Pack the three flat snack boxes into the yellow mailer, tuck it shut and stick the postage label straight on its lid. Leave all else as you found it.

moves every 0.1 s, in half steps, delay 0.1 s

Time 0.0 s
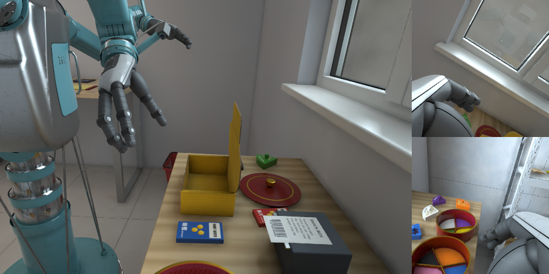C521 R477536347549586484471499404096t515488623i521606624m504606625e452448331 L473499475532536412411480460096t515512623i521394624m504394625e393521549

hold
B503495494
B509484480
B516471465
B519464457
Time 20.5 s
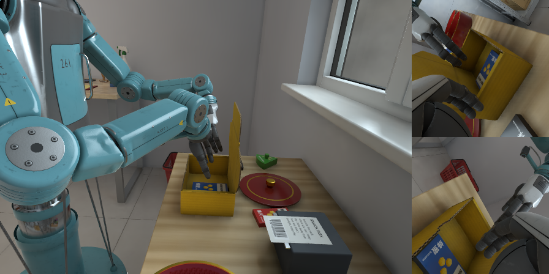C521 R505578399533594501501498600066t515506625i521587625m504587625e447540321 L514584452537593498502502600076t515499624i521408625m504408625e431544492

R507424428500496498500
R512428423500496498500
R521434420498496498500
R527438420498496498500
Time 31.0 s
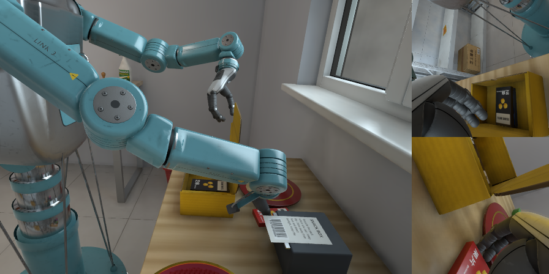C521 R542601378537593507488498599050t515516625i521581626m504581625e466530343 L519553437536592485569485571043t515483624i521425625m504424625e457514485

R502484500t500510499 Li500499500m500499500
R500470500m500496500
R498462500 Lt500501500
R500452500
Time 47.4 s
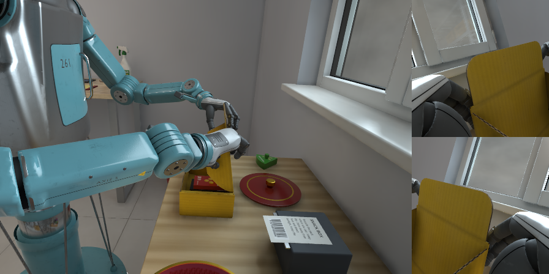C521 R514565382521575563580450533037t514521624i521573626m504573625e428536302 L515565429516575435422550539037t514479624i521427625m505428626e425548494

R469528504500500467500e440542526 L468526498498500467500t502500500
R471528503498500467500t502500500e420570558 L470526498500500467500t502500501
R471530501498500467500 L471530501500500467500i500501500
R471532501498500467500 L471532501498500467500
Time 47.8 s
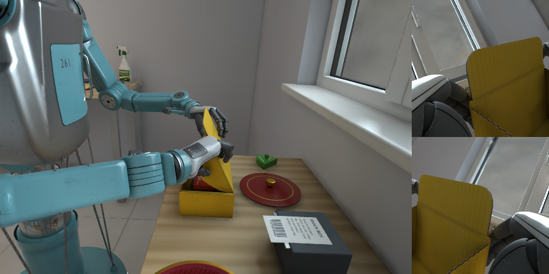C521 R508570383537568563566433534037t515521625i521574626m504573625e415544307 L509570429533568435436567538037t516479624i521426625m505428626e413554492

R475534502498500465500 L476534500498500467500
R480532500498500467500i500498499 L480530498500502467500i500502500
R486522497488496475500 L487520502511506474500t501501500e489504492
R492512497476490485500 L493510503524510482500e505494525
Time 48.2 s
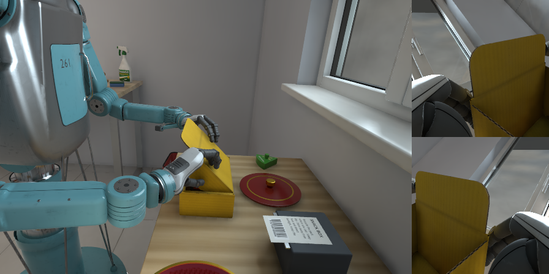C521 R503576383552559562548420535037t515521625i521574625m504573625e401556328 L505576429547559434454580539037t516479624i521427625m505428626e405558484

R495506495469486490500 L497506506529514487500t500500501i500502500
R495504495469484490500i501497500 L497504506528516489500t500499500
R495504495469484492500 L495504505532516492500t500498500i500503500
R495504495467482494500t499500500 L495504505534518492500
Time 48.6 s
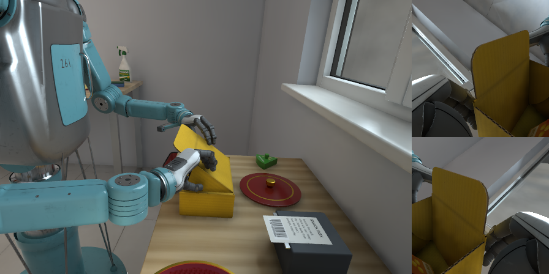C521 R502577381552567553537426557038t516521625i521574625m504573625e402554323 L504577431547567443467574559038t516480625i521426626m505428626e407557490

R493506495464480495500 L493508505536518492500t499500500
R492508497464480497500i499496500 L493510505536520494500
R492514501467482500500i499496499e537468454 L491514502531518498500
R489518502471486501500 L492518501527514499500
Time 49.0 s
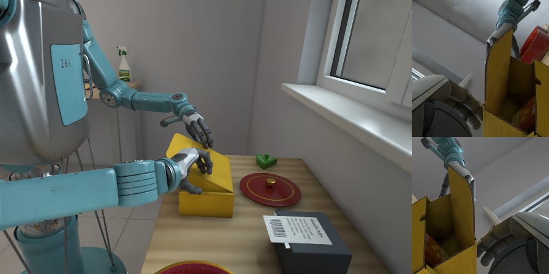C521 R500579380547578541526443578037t515521625i521573626m504573625e409548312 L502579432544578456480557580037t515479625i521427626m505428626e412553498

R490522500477490502500i500496499 L490522500523512498500
R492522501482492501500 L492520501518510499500
R496520499487494502500 L494518499514506501500
R498514500491494502500i500498500 L498514500510504500500
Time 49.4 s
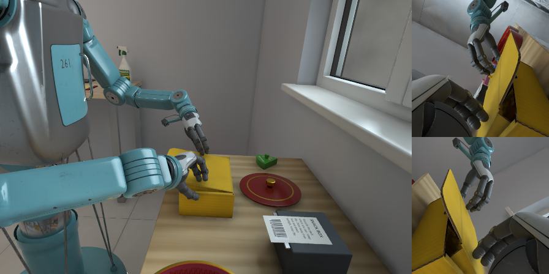C521 R499584380544584531520457588037t515521625i521572625m504573625e414545307 L501584432541584465487544589037t515479625i521428626m505428626e415551500

R498508500
R500502500498500500500 L500502500i501501500
R500502500i501499500
hold
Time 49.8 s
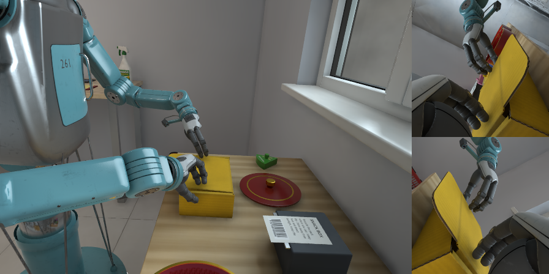C521 R498585380543585530519459589037t515521625i521572625m504573625e415544307 L500585432541585467488541591037t515479625i521428626m505428626e416550500

R500498500t500498500i501501500m500502500 L500498500t500496500i500505500m500504500
R506488501t500492500i500508500m500508500 L499480506t500494500i499506500m500506500
R512474500t500487500i500516500m500513500 L500458512t500494500i499506500m500506500
R516462499t500483500i500522500m500516500 L501440514500498502500t500495500i500506500m500506500
R520456500t500485500i500520499m500514500 L498432512497496506500t500495500i500506500m500506500
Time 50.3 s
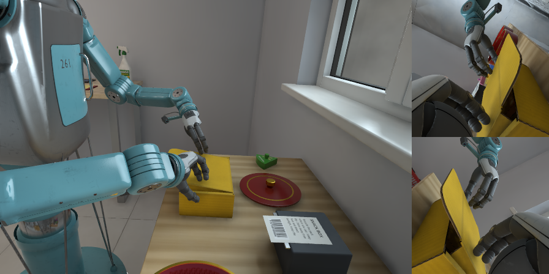C521 R500583380543585530519459589051t515514625i521580625m504580625e416544307 L500581434541585467488541590026t515475625i521434626m505433626e416549502

R528458503496498497500i500509500 L483424495494488513500t500495500i500507500m500506500
R535468510493498495500i499500500 L466422475487480524500t500495500i500507500m500506500
R543486522487498492500 L453430457484472532500t500495500i500507500m499506500
R551502532484496489500i500498500 L445446443481468535500t499495499i500507499m499506499
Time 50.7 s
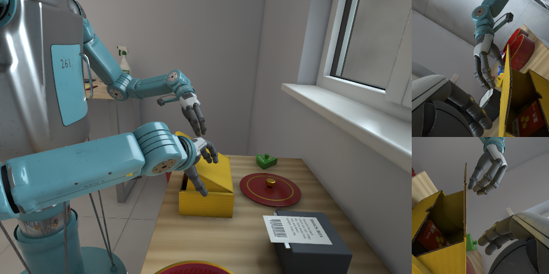C521 R505574381545585528517461591081t515499625i521596625m504594625e422542306 L496565433535587466476543587013t516469625i521441626m505440626e416547506

R553508534480494486500 L441462436481468535500t499495499i500506499m500506499
R547512533478494486500 L439476436479466537500t500495500m500506500
R545516533476496485500 L439492434479466537500m500504500
R542518534478496486500 L439508434481466537500t500496500
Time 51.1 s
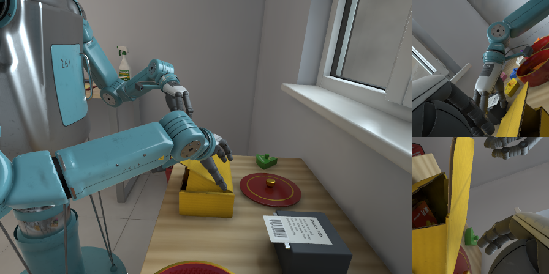C521 R516576387552584518511473596080t515499625i521594625m504594625e433544315 L484556420521590461446544572000t515463624i521449625m504448625e411553498

R542522536480496486500 L441526432483468536500t500495500e445526437
R540524536480496486500 L445536435484472532500t500495498i500503499m500502499e454516463
R531522530486496489500 L457538447488480522500t502483493i499512495m501506497e468508484
R520516522491498494500 L470534464491486515500t503478490i498516493m501507496e481504494
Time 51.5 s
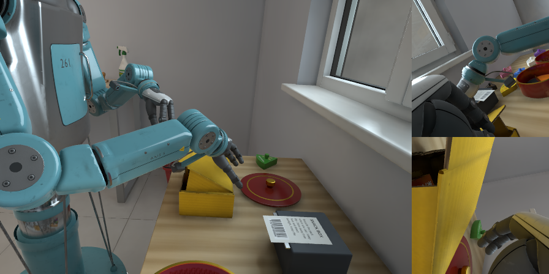C521 R526580394560580506506488599080t515499625i521594625m504594625e441545325 L471561405508588453421535551000t515459625i521449625m504450625e400559485

R510508512 L485518481t502487495i498510496m500503498
Lt501497499i498503499m499500500
Lt500501500i499501500m500499501
hold
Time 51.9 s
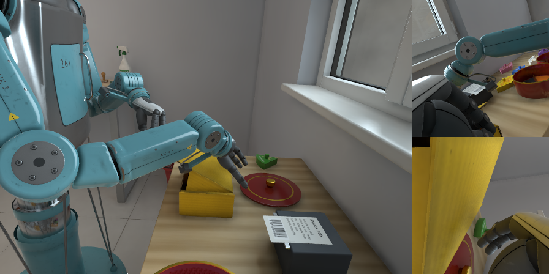C521 R528582397562579504505492600080t515499625i521594625m504594625e443546329 L466565400506586450416531544000t514458623i521449625m504451624e397560484

L502500500500500502500i500502499
hold
R498504500 L502502500500500500500
R494512499 L506504499e512498510
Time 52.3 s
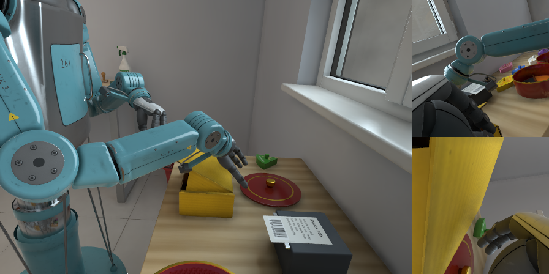C521 R528582397562579504505491600080t515499625i521594625m504594625e443546329 L467565400505586450416531544000t514459624i522450625m504451625e398560484

R490520500 L513506498e522494514
R490524500 L516506499e522494512
R490522500 L514506501e517494509
R490518500 L512506500t501498499e511498504
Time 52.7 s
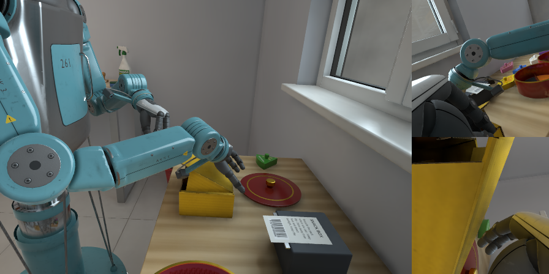C521 R527586397562579504505491600080t515499625i521594625m504594625e441547328 L469566400505586450416531544000t514459624i522449625m504451625e401559486

R492514501 L510506500e508498501
R496508501500498500500 L508512499
Rt501503501i500497501m500498500 L500524500
R498504500500500500500t501510501i500492501m500496500 L490536500
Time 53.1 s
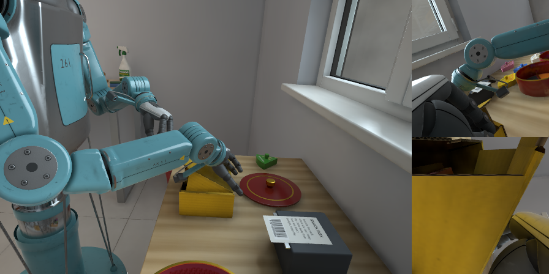C521 R525588397562579504504491600080t514499625i521594625m504594625e440548328 L471568400505586450416531544000t515459623i522449625m504451625e403558487

Rt502517501i500488501m500494500 L486550501
Rt502518500i500488500m500495499 L486564501m500499500
Rt502510500i500495500m500498500 L487576502500500498500i500502499
Rt501500500i501501500m500501500 L492580501499500492500
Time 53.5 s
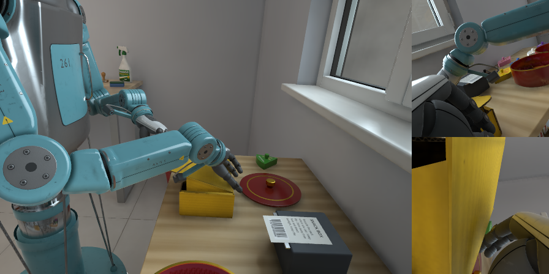C521 R525588397562578504504491599056t514515626i520583626m504588625e440548328 L468579400506586449416532544000t515460623i522450625m505453624e398559488

Rt501493500i501505500m500503500 L502578500499500484500
Rt501491500i501506500m500503500 L514572501498500475500
Rt501491499m500503500 L524558500500498467500i499502500
Rt502492499i501505499 L530542502499498463500
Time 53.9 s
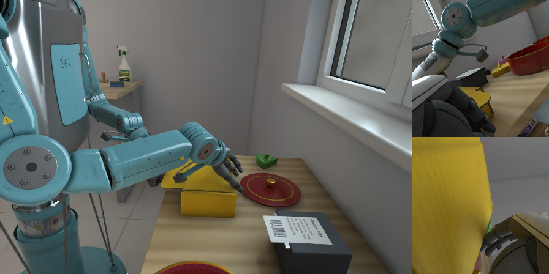C521 R526588397562578504505491599064t513510625i520587626m504591625e440548328 L468595400518584449421543544000t515460623i522450625m505454624e392559488

Rm500502500 L533516500498500465500
Rt503494500i502504500 L533484500499500471500
Ri502504500 L533456500500500478500t500496499
L530444502499500486500i500502499
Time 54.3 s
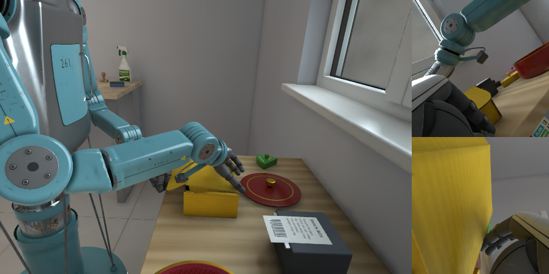C521 R527588397563578504505491599071t511505625i518589626m504593625e440547328 L474596399537577448433561543000t515461624i521450626m505455623e391560486

Rt504496500 L528444501
L529450499501500496500
Ri503503500 L531462500
L531474500
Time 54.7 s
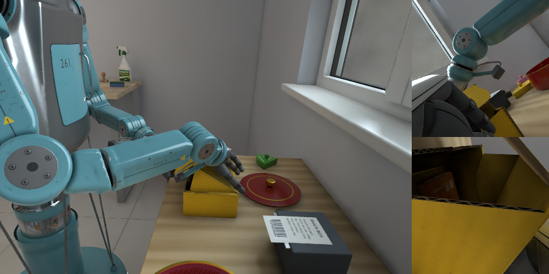C521 R526588397563578504505491599073t511503625i518590626m504593625e440547328 L479585399541575448437564543000t515460624i521450625m505453624e394560486

Rm500501500 L531486500
L533492498
R492512501499498496500t503498500 L535494498
R490512500498500487500 L533494500t500497499
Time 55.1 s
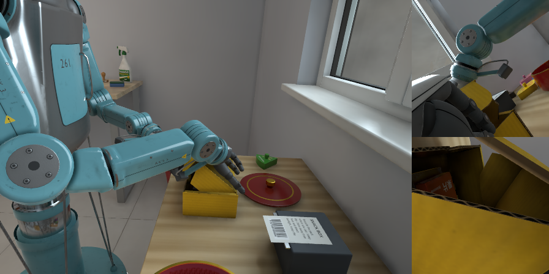C521 R526587397562579504504491600076t513502625i520592626m504594625e441547328 L484584399541575449437564544000t515460624i521450625m505454623e399559486

R490510500500500480500 L523496498
R489510502498500475500t502500500 L513498498
R490510500497498473500 L504500499
R492508501497498471500m500499500 L504500501
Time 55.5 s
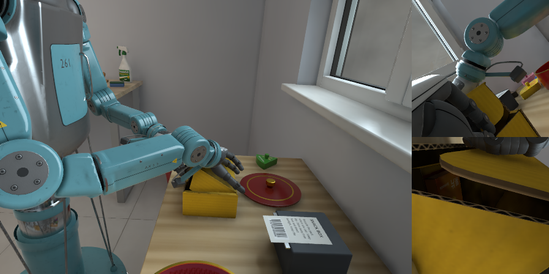C521 R526587397572569503503492600076t513502625i520592626m504594625e437549328 L488584399541575448437564544000t515460624i521450625m505453624e403558486

R492508501499500471500 L502502500
R492510501499500471500 L502502500
R492510501498500475500t502499500 L496500501
R492508501498500479500m500501500 L486496501500500502500
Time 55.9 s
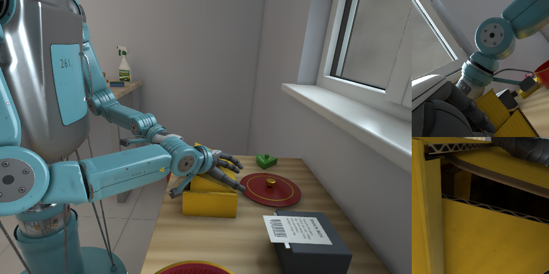C521 R526586397584554503502492600076t513502625i520592626m504593625e432551328 L487584399541575449437564544000t515460624i521450625m505453624e402559486

R494508501499500486500 L473486501499500508500
L467474500499500514500
L483458513503498519500
Rt502499500 L512444535507498520500
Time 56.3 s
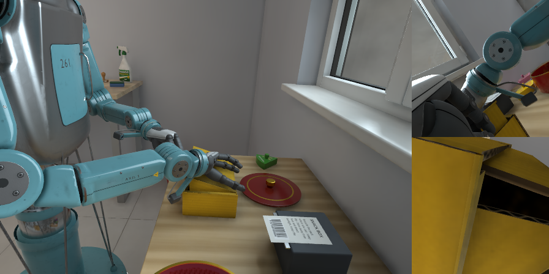C521 R526586397588547503501492600077t513501625i520592626m504594625e429553328 L481580400536578448432560543000t515460623i521450625m504451625e399559487

L529442550507498520500
L525452551507498518500
L527466550507498518500
L540478550505498515500
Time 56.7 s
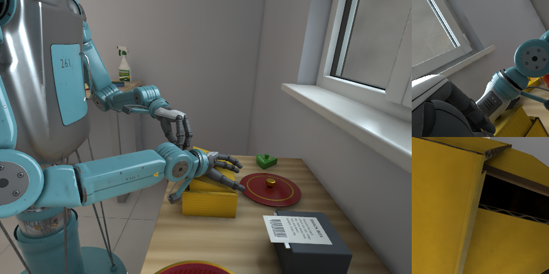C521 R526586397588547503501492600077t513501625i520592626m504594625e429553328 L486570410525585453424548545000t515459623i521450625m504451625e405556494

L548496549506500513500
L547516545506500511500
L536528535503498507500
L525534521502498502500
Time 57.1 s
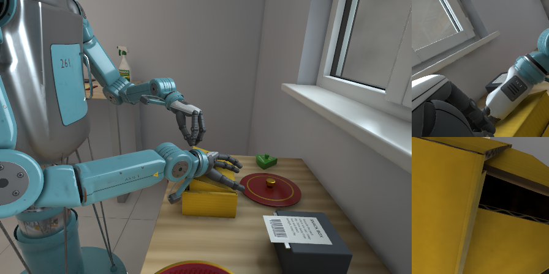C521 R526586397588547503501492600077t513501625i520592626m504594625e429553328 L495570420517588457420538546000t515459623i521450625m504451625e415550501

R500502498500500502500 L512532512
R506494499499500504500 L505524505
R508490499501500504500 L500516500
R506490499502500502500
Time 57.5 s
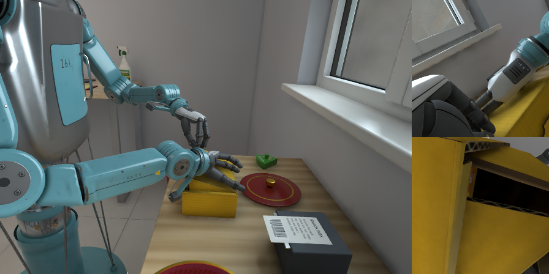C521 R526586397587549503501492600078t515501625i521593626m504594625e429552328 L497576422517589457419538546000t515459623i522449625m504451625e416550502

Rt500499500i500501500 L498504500
hold
Rt500499500
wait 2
Lt500499500
R500500498
hold
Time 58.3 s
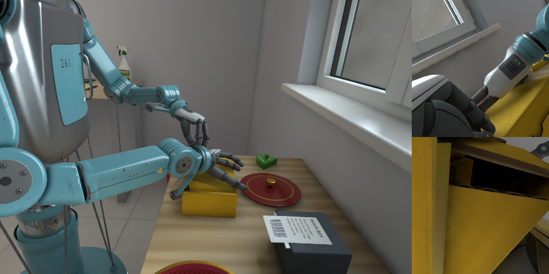C521 R527585397587550503501492600079t515499625i521594626m504594625e430552328 L497577422517589457419538546000t515458623i522449625m504451625e415550502

hold
hold
R500480500t500505500i500496500m500494500 L502508498
R499458496502502500500t500510500i500491500m500489500 L506514499i500502499
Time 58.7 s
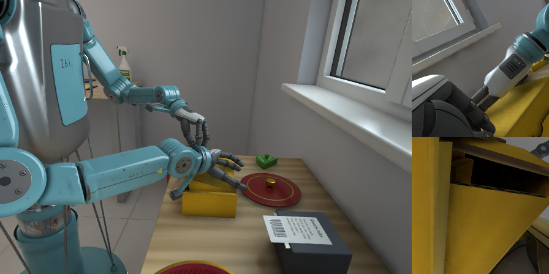C521 R527584397587550503501492600079t515500625i521594626m504594625e430552327 L497577422517589457419538546000t515459623i522449625m504451625e415550502

R498448479516512501500t500511500i500490500m500488500e471510501 L508518501500502500500t500499499
R497450459532522502500t500510500i500490500m500488500e453516503 L506520501
R496462446542528504500t500510500i500490500m500488500e442518504 L502522500
R496476442544530504500t500510500i500489500m500488500e442516508 L498522500
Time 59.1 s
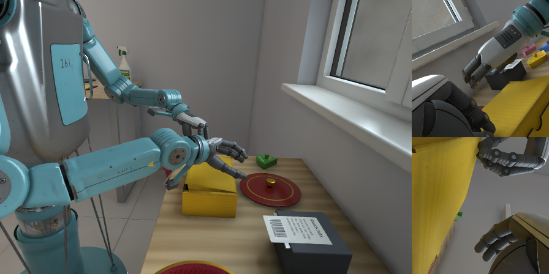C521 R526574391586550502512476596053t515512625i521581626m504579625e425553327 L498580422517589457420538546000t515459623i522449625m504451625e416549502

R496486442544532504500t500509500i500487500m500489500e443516514 L498520500t502485494i498511495m500505497
R496490442544532502500t500510500i500493500m500495500e445516522 L498516500t504471485i497521489m501510494
R496494444544532502500t500502500i500497499m500499500e448516529 L498514500t506464479i497526486m501512493
R496498446544532504500t501510498i500491498m500495499 L498510500
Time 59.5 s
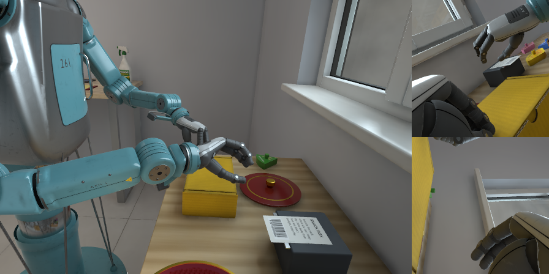C521 R525571378585553499533448578030t515523625i521569626m504568625e413557329 L498584422517589457420538546000t515456622i521450625m507452624e415550501

R494500446544532504500t500502500i500497500m500498500 L500506500i497526485
R494502446544532504500t501508498i500496499m500497499
R496506444544532502500t502520494i499489496m500494498
R496510442544532502500t500499500i500502500m500501500 Lt507468481
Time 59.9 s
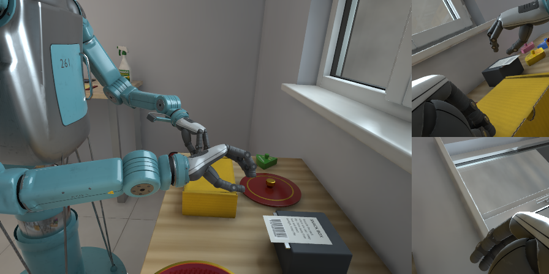C521 R524571367583556498550428547019t516530623i521563625m504565625e404559337 L497585422517589457420538546000t513453621i521452624m504452624e415550501

R495514440544530504500m500503501 Lt506474485i498519489m501509495
R495516438542530504500 Lt504481490i499514493m501506497
R494518444534526502500 Lt503489494i500509496m501503499
R495518452526520503500 Lt503497497i502505498m501500500
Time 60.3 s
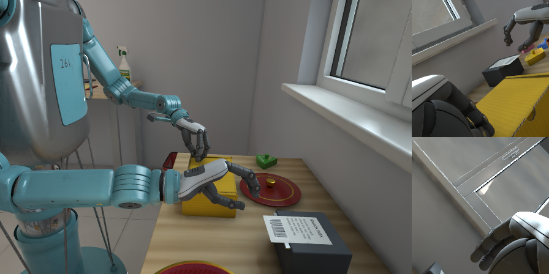C521 R523574354581559499559420510023t515528624i521566625m504566625e399560345 L497584422517589457420538546000t512454621i519450625m503452624e415550501

R499510471514512503500 Lt501504500i503500500m500498501
R502504490506504501500 Lt500505501i499498501m500497502
R500500500
hold
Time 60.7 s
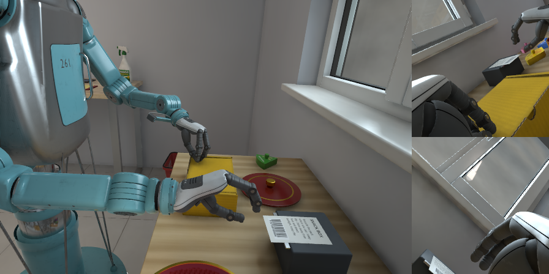C521 R522576349580560499560420499024t515527624i521566625m504566625e398561348 L497585422517589457420538546000t514457621i523449626m503452624e415550501

R504502503498500498500 Li500501500
R512516502499500492500
R520532502501500486500 Lt499501500i500502500
R524544500499500484500
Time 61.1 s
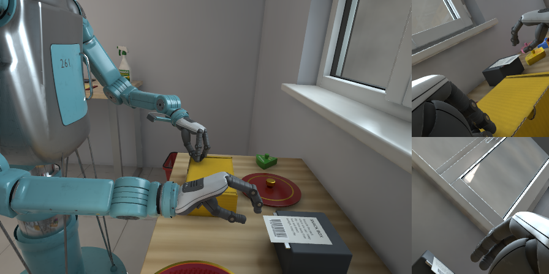C521 R524578349582557499557418499024t515527624i521566625m504566625e399560344 L497585422517589457420538546000t514458622i523449626m503452624e415550501

R528546501499500482500
R531532500499500486500 Lm500498502
R531514498
R531504500 L500504500i499501500
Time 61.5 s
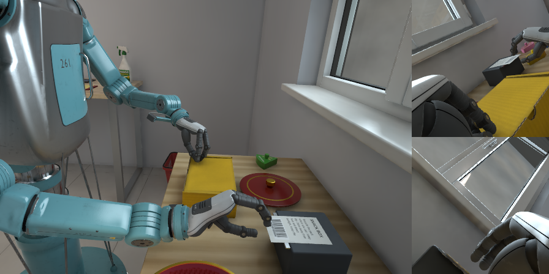C521 R530585349588547498547412499024t515527624i521566625m504566625e411558333 L498584422517589457420538546000t514458622i523450626m504452624e415550501

R529502499500500500500 Li499502500
R518500499
hold
hold
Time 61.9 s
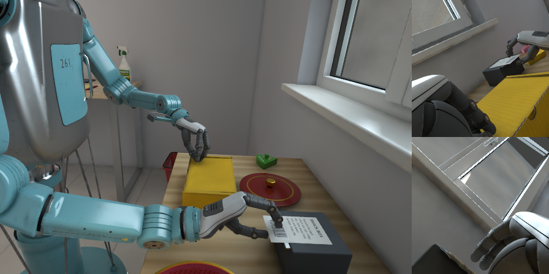C521 R535585349588547498547412499024t515527624i521566625m504566625e417558334 L498584422517589457420538546000t514459622i522450626m504452624e415550501

hold
Rt500502500i500499500m500498500
Rt500504500i500497500m500495500
Ri500496500
Rt500503500i500496500m500495500
Rt500503500i500496500m500495500 Lt499499500i499502499
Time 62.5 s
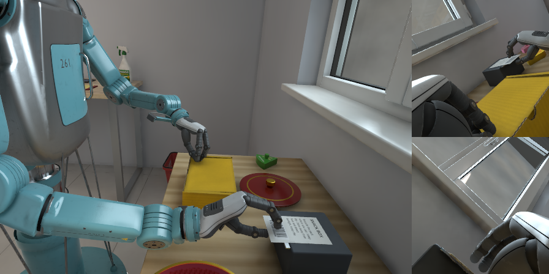C521 R535585349588547498547412499018t515530624i521564625m504562625e417558334 L498584422517589457420538546000t514459622i522450626m504452624e415550501

Ri500496500m500495500
Rt500503500i500496500m500495500
Rt500503500i500496500m500495500
Rt499503500i500496500m500495500 Lt499500500
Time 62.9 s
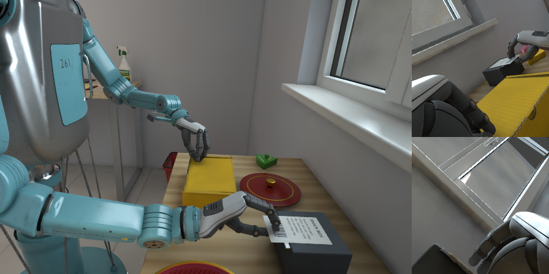C521 R535585349588547498547412499010t516533624i521559625m504557625e417558334 L498584422517589457420538546000t514458622i522450625m504452624e415550501

Rt499503500i500496500m500495500
Rt500503500i500496500
Rt500504500i500495500m500500499
Rt500502500i500499500m500498499
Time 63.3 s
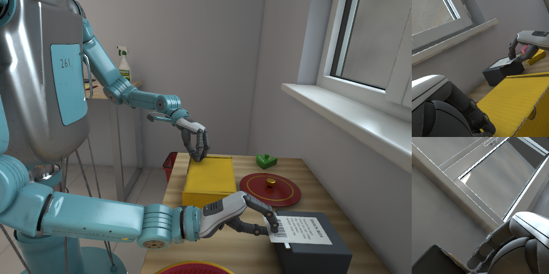C521 R535585349588547498547412499002t515536624i521554625m504552626e417558334 L497584422517589457420538546000t514458622i522450625m504452624e415550501

Rt501505498i500498498m501497498
Rt501508497i499496497m501495498
Rt501509497
Rm500494498e503498494
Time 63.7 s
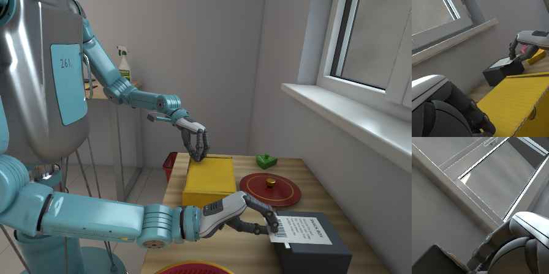C521 R535585349588547498547412499000t515537624i521552624m504552625e417558334 L497584422517589457420538546000t514458622i522450625m504452624e415550501

Ri500497499e507494485
Re511492476
Re513490472
Re513490474 Lm500498501
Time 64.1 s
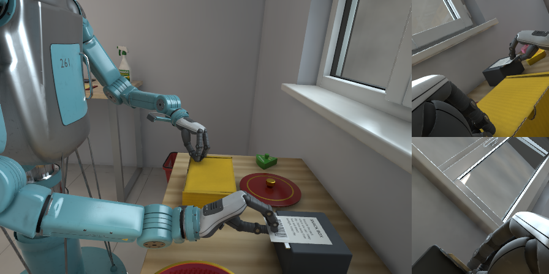C521 R535585349589546498546411499000t515538624i521551624m504552626e418556331 L497584422517589457420538546000t514458622i522450625m504452624e415550501

R500494500
R500482500e496496489
R500474500e491498492
R500472502e488502498
